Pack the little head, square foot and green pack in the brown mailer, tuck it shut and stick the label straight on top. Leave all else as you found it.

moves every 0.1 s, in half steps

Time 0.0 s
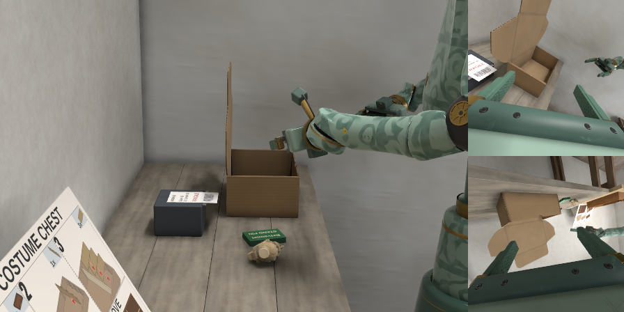C515 R585596696426531440563500423110e665540683 L532581600482529594595481524110e589549495

R500500500500500500475
R488490497495506505500 L500500498497504508500
R467476492485514512500 L501502494494510521500
R444462489474524517500 L501506490490516535500
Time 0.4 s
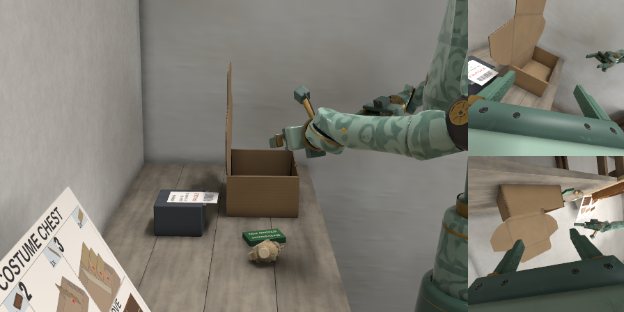C515 R580593695421522443558497418085e664541681 L532581600483530594598492520110e589549495

R426452491462534523500 L501508488488520548500
R421446499455540524500 L498508486487524556500
R422442505453540524500 L498510486485526558500
R425444513450540522500 L498508484485528558500
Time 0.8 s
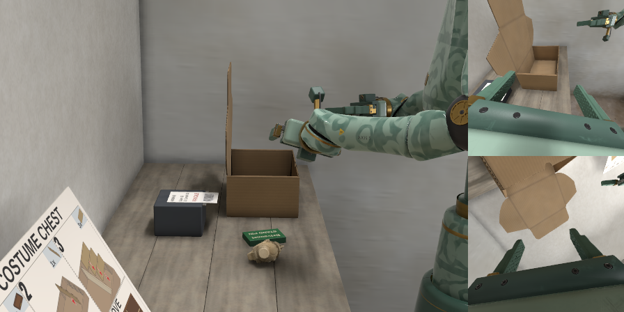C515 R563581696406492466535476410085e658549669 L532584597487534593594535500110e589548495

R430448521448540518500 L500508484485528558500
R434454524445538515500 L500508486487530558500
R439462528443536511500 L500508486487530558500
R441468527443532509500e449518432 L500508484489530556500
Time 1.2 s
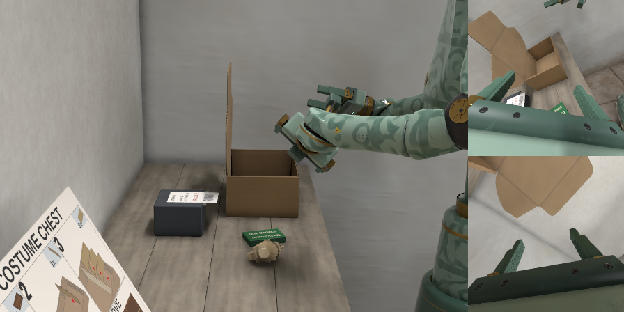C515 R549572701403475499516442420085e649555655 L532585593492539592567570476110e588548494

R441476527440530505500 L500508484489532556500
R442482523440526501500 L498508484489532556500
R444486519439522499500 L500506484489532556500
R447490514443518497500 L500506484489534556500
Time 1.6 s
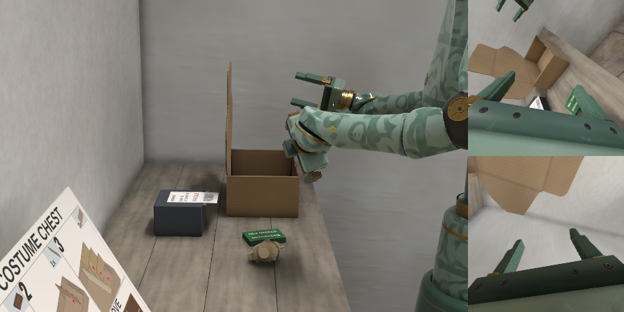C515 R537569706406480526505412452085e639557644 L532587590496545589524587457110e587547493

R453492508447514494500 L500508484489536556500
R458494501453510494500 L500510484490534554500
R464496498459506493500 L500510484490534554500
R465496496463504492500 L500508484490536554500
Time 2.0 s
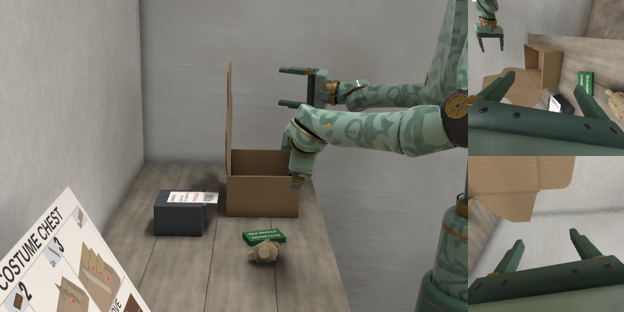C515 R528568706407495537499401484085e637557645 L532589586500551586475583451110e585546492

R469498494463504492500 L500508484490538552500
R471496489465502492500 L498510482490538554500
R474496489467502490500 L498512482490538552500
R476498487466502488500 L500512484488540552500
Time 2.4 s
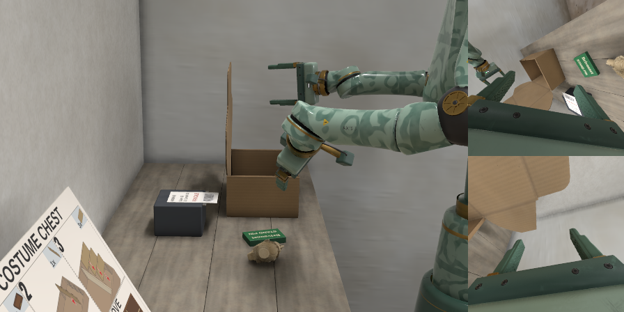C515 R521566704408511538493401511085e642553664 L532592582503558581432561459110e584545491

R480502484466500486500 L498512484488540552500
R480498482464500486500 L498514482490540550500
R479494480464502486500 L496516480490540550500e498498500
R483492476462502482500 L496516480488542548500e498498502
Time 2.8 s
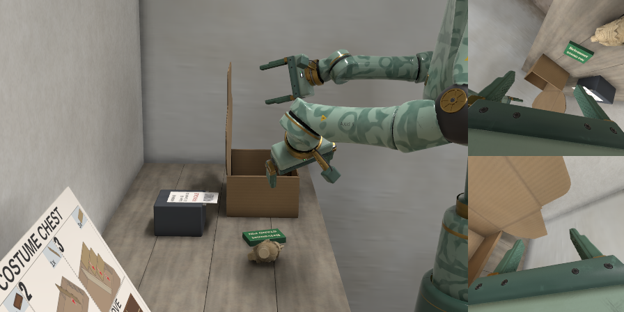C515 R516566699411530533483409537085e639547679 L531595578504566575405526481110e583544490

R487492473459500481500 L496516482488542548500
R490492469459502479500 L494516483488542548500
R493490463455502477500 L494516483488544548500
R499488456452502474500 L492518483487544546500
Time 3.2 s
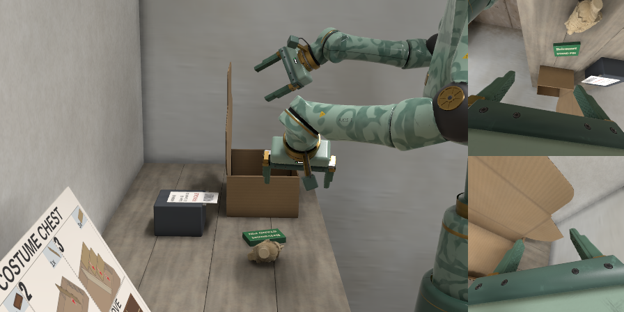C515 R515564692418553521471429564085e633541686 L529599575502574567401491513110e582544490

R504484451452504470500 L492518483487544546500
R509484444452504466500 L492518483485544546500
R515482438449504462500 L492518483485546546500
R520480435453504459500 L490520485485546544500
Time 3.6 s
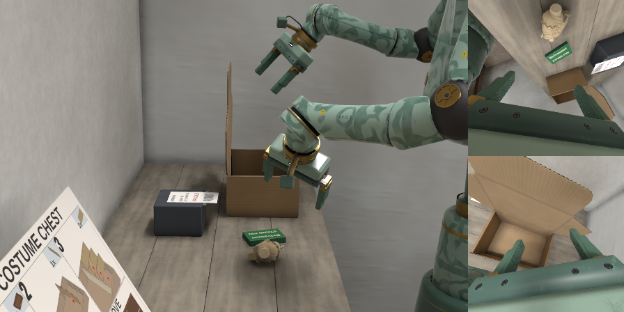C515 R517561679435576499459466585085e624538688 L527603571497581559421462548110e581543489

R524480435455502459500 L488520485485546542500
R522482445463500464500 L490518485483546542500
R517486460472500471500 L490518485483548542500
R511492476482500482500 L490518487483548540500
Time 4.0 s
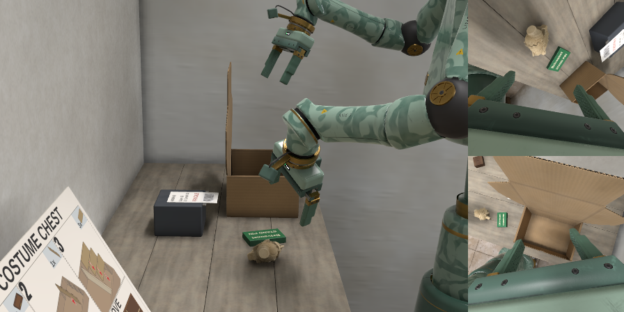C515 R522557669455587480455497589085e615533689 L525607568491586551458450576110e579542489

R505496489 L491518489483548540500
L489516491483548540500
L489516491480548539500
L491516491480548539500
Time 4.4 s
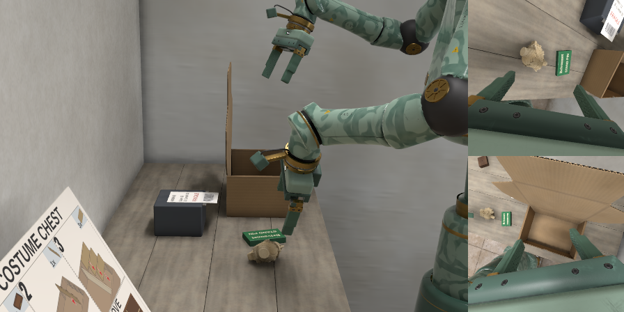C515 R522557668457587478455500589085e614533689 L522611566482588543504457590110e578541489

L491516493480550537500e498502502
L491516495480550537500
L494514497478550537500
L492512499478550535500
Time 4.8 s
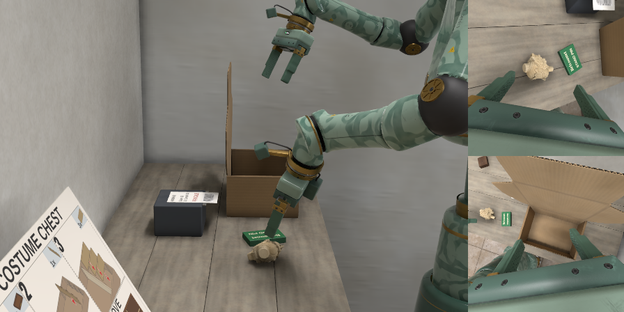C515 R522557668457587478455500589085e614533689 L521614565473589538548479585110e577541489

L494512499480548533500
L496510498483540526500
L498506500486530520500
L500504502492516513500
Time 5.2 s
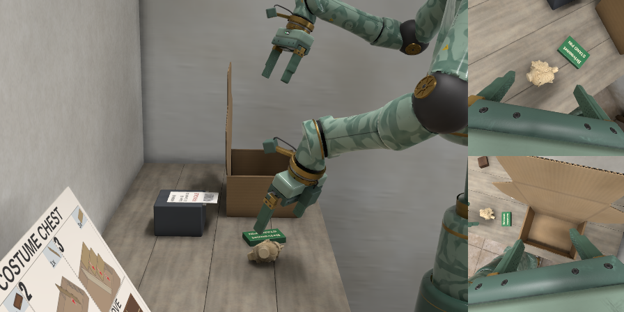C515 R522557668456587478455500589085e614533689 L520617565467588535572499570110e575540489

hold
L500500500500502500500
hold
hold
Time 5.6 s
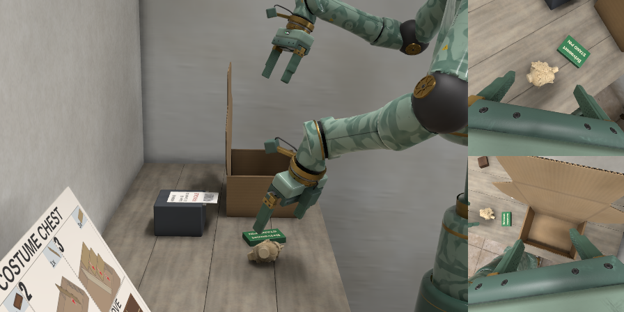C515 R522557668456587478455500589085e614533689 L520617565467588535573500568110e575540489

L500502500
L492520499
L484540500
L480548504500498500500
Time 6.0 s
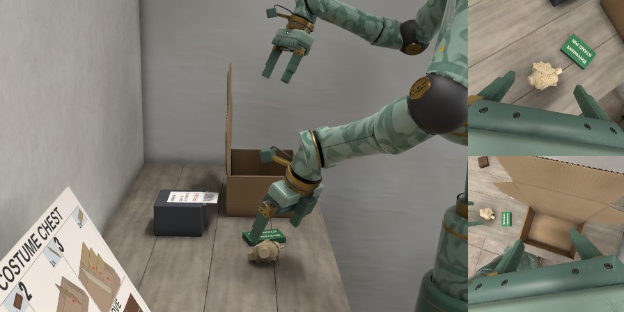C515 R522557668456587478455500589085e614533689 L517623565467588535573500568110e574541492

L481548510
L482544514
L484542516
L486538516e481502541
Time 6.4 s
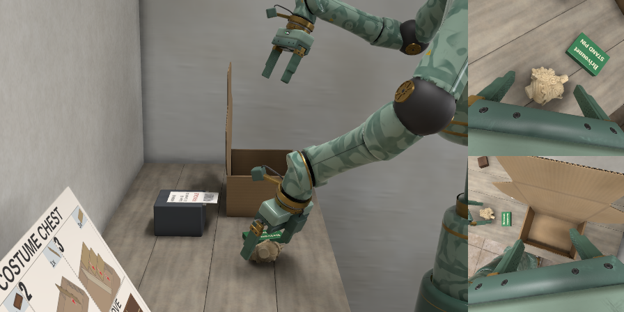C515 R522557668456587478455500589085e614533689 L514632568467588535573500569110e571544501

L489534511e476496535
L491518505
L496504502
hold
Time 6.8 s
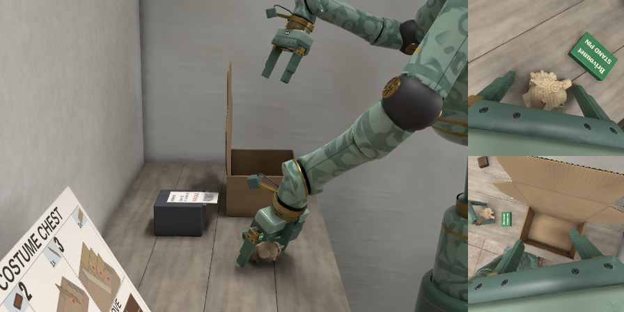C515 R522557668456587478455500589085e614533689 L512636570467588535573500569110e567543507

L502498500500500500460
L502498500500500500460
L500500500500500500460
L500500500500500500460
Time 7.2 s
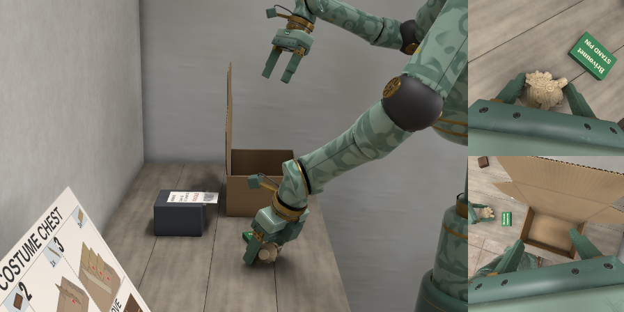C515 R522557668456587478455500589085e614533689 L512636570467588535573500569076e567543507

L500500500500500500490
L500500500500500500490
L500500500500500500490
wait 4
L502476500
L502452502
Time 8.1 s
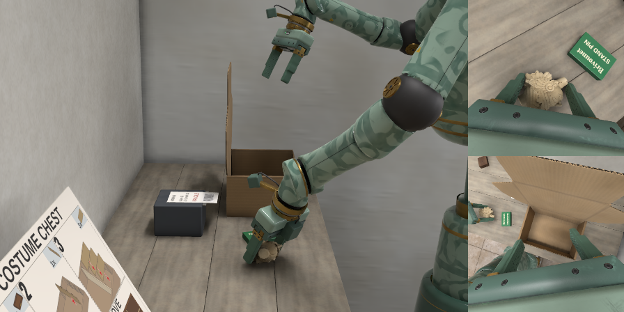C515 R522557668457587478455500589085e614533689 L512634570467588535573500569076e568543505

L501432510500504500500
L503422522500506500500
L504410534500506500500
L503402544502508500500
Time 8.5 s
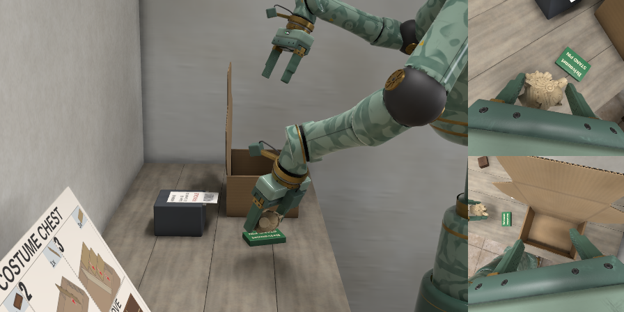C515 R522557668456587478455500589085e614533689 L512618574467588536575501567076e566539498

L502402552502508498500
L503404554500506498500e475486513
L503404556500506498500e474488521
L503404556500508500500
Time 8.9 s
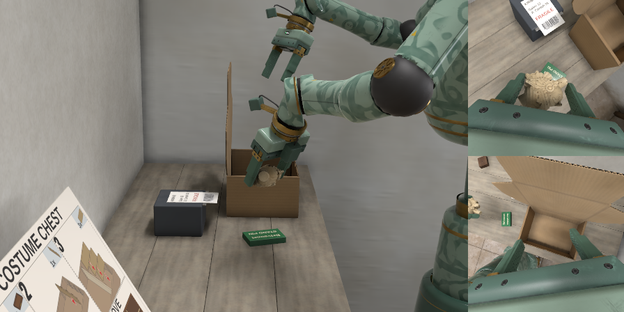C515 R522557668456587478455500589085e614533689 L512597585470588538578500563076e560535499

L501406556500508500500
L501408558500508500500
L501408556500508500500
L503416554500508500500
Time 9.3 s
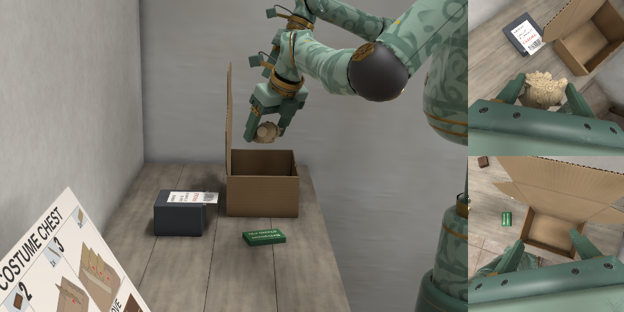C515 R522557668457587478455500589085e614533689 L512576597471587539581500558076e552530507

L503434542500506498500
L503454528500504500500e483490528
L502476514500502500500e494498517
hold
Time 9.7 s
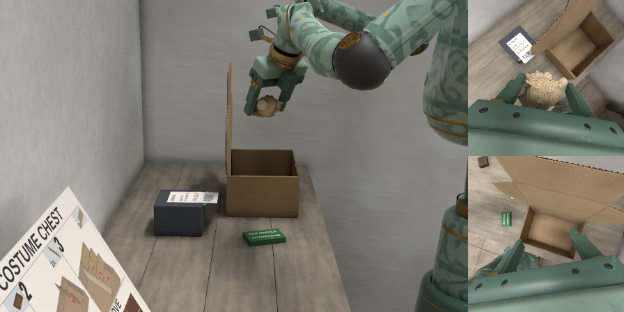C515 R522557668457587478455500589085e614533689 L513566604473588540583500556076e548528512

hold
L500500500
B500500499
B503497492
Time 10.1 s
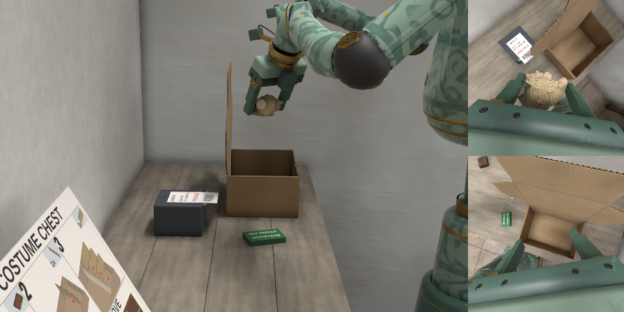C515 R522557669456587478455500589085e614533689 L513566605473588540583500555076e548528513

B508492479
B514486465
B518481453
B521478444
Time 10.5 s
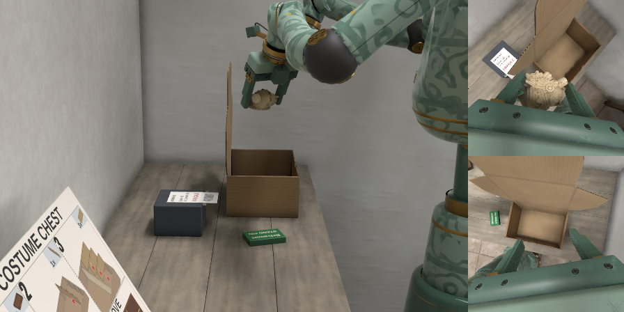C515 R529557689454587484466500594085e621533698 L512566627478588543589500545076e538528528

B522476440
B523475439
B521478443
B518481450
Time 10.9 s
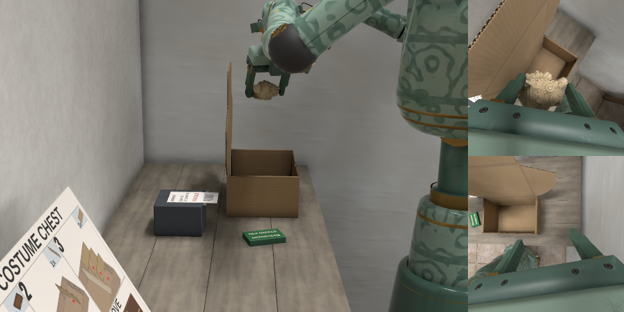C515 R542557715452587491481500598085e636533710 L516566656485588546595500531076e524528558

B514485463
B509491477
hold
hold
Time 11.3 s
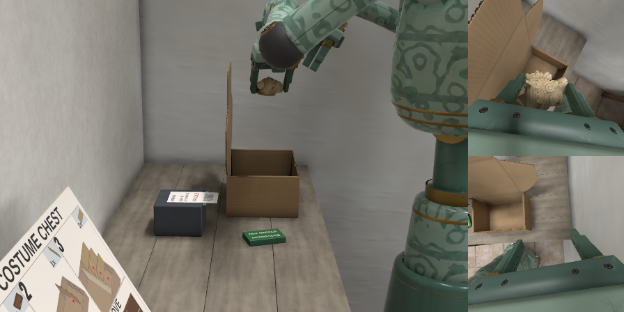C515 R550558727451587494489500599085e644533714 L519566671489588546597500523076e520528572

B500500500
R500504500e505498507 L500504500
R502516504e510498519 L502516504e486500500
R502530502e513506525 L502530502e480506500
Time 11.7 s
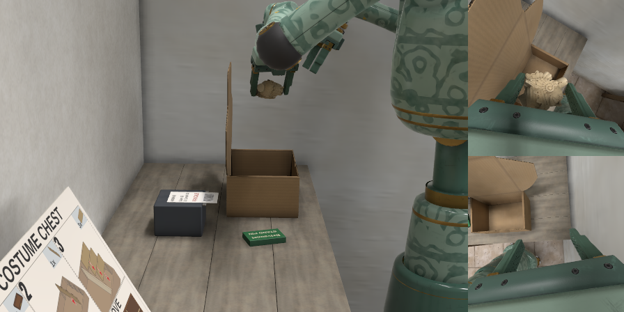C515 R550560727452587495489500599085e645533716 L519568671489588547597500523076e519528572

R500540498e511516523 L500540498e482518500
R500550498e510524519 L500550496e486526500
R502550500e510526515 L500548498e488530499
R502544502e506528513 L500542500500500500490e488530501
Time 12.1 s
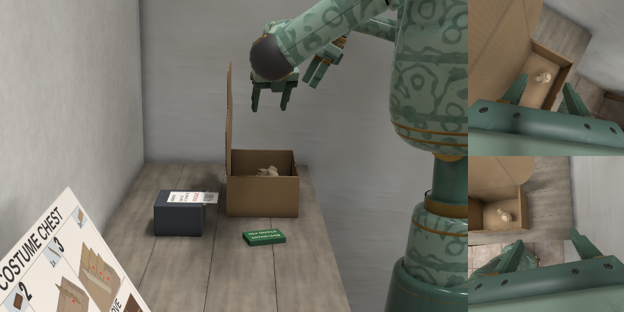C515 R550570727452587495489500599085e647537720 L519579670489588547597500523065e516533572

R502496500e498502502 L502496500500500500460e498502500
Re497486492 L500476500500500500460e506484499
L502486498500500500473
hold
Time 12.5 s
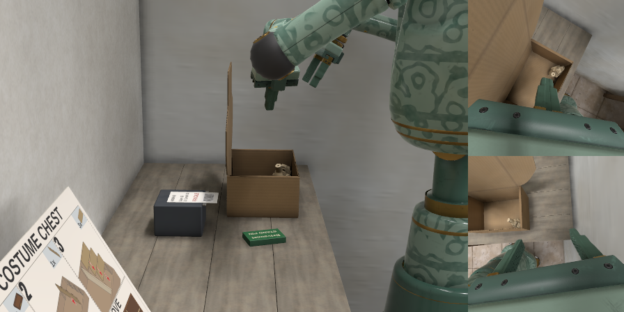C515 R550569726451587495489500599085e647537720 L520577670489588547597500523000e516533572

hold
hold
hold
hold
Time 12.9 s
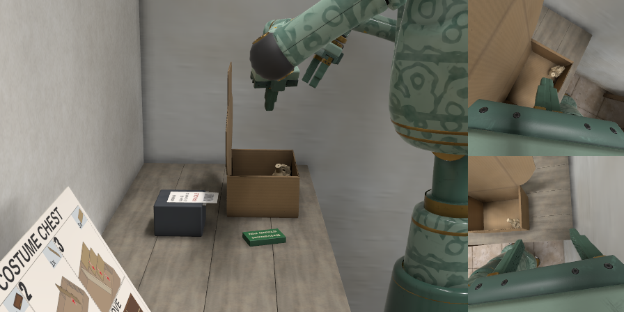C515 R550569727452587495489500599085e647537720 L519577670489588547597500523000e516533572

hold
hold
R500502500 L500502500
R500512500e503498512 L500512500e492502501
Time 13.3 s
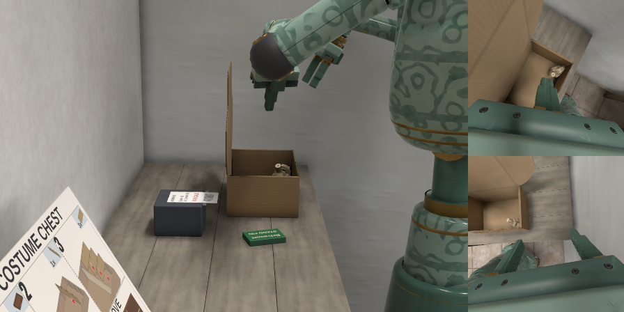C515 R550569727451587495489500599085e647537720 L519578670489588547597500523000e516533572

R500528498e504506520 L500528500e484510502
R500542500e504518520 L500542500e482520500
R500550502e506526515 L500552500e486528502
R502550500e504528514 L500548500e488532501
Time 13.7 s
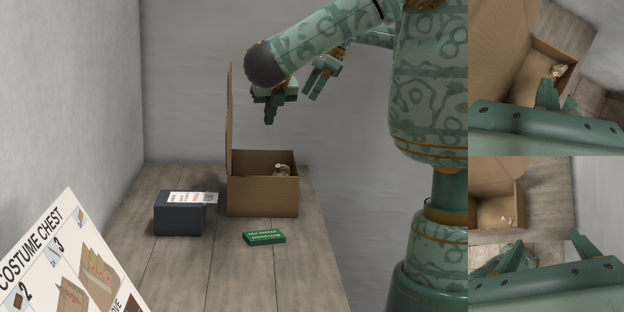C515 R550580727452587495489500599085e648541724 L519588670489588546597500523000e513537572

R502544498500500500500e501530512 L502544498e488532501
R502540498e499530512 L502540498e488532501
R500538500e501530512 L500538500e488532503
R500540500e501532512 L500538500e488532503
